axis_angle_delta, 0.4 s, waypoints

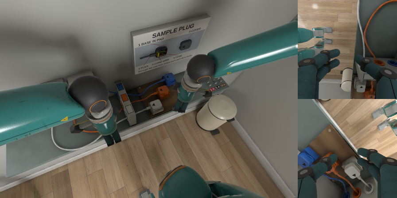R 420 -144 111, 10 -3 -99, -84 53 -10, 40, tips 0 -29 146, 12 28 147, -12 28 147. L 377 138 154, -1 0 -100, 100 5 -1, 30, tips 0 24 146, 12 -23 146, -12 -23 146. Base. Camera 212 94 633, 43 -21 -88, -35 -93 5

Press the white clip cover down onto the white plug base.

right position: -0.9 -5.6 2.0; rotation: 0.08 0.10 -0.99 26.1; gripper: 4.0; thumb: 0.0 0.0 0.0; index: 0.0 0.0 0.0; middle: 0.0 0.0 0.0
left position: 0.0 0.0 0.0; gripper: 3.0; thumb: 0.0 0.0 0.0; index: 0.0 0.0 0.0; middle: 0.0 0.0 0.0
base: 0.0 0.0 0.0
